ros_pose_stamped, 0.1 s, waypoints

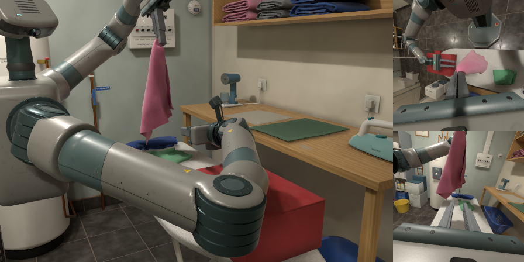R 490 -75 1097, 0 98 -18, 100 0 0, 27. L 476 93 1361, -6 -43 -90, -21 89 -41, 2. Base. Camera 37 -1008 1369, 44 86 -25, 89 -46 -2
right_pose: {position: {x: 0.4905, y: -0.0751, z: 1.0973}, orientation: {x: -0.542, y: -0.543, z: -0.453, w: 0.455}}
right_gripper: {position: 0.0270}
left_pose: {position: {x: 0.4761, y: 0.0932, z: 1.3612}, orientation: {x: 0.095, y: -0.970, z: 0.218, w: 0.054}}
left_gripper: {position: 0.0019}
base: {forward: 0.0000, left: 0.0000, turn_left: 0.000}

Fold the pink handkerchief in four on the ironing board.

right_pose: {position: {x: 0.4938, y: -0.0438, z: 1.1164}, orientation: {x: -0.546, y: -0.540, z: -0.456, w: 0.450}}
left_pose: {position: {x: 0.4772, y: 0.0938, z: 1.3611}, orientation: {x: 0.099, y: -0.969, z: 0.219, w: 0.056}}
left_gripper: {position: 0.0000}
